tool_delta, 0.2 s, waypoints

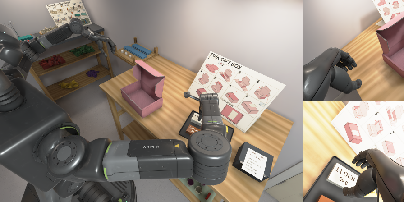R 277 637 518, 0 100 -1, 54 1 84, 67, tips 15 6 124, 21 88 125, 4 88 125, -12 88 122, -28 90 109. L -268 463 872, 22 97 -8, -86 15 -48, 34, tips 15 -22 125, 21 -72 126, 4 -71 125, -13 -72 122, -28 -74 109. Base. Camera 1530, 0 72 70, 100 0 0

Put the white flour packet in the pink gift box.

R500499514500500500501t500500500m500500501r500500500l500500500 L499500501501500500499t500500499i500500499m499500500r500501500l500500500 B500500500
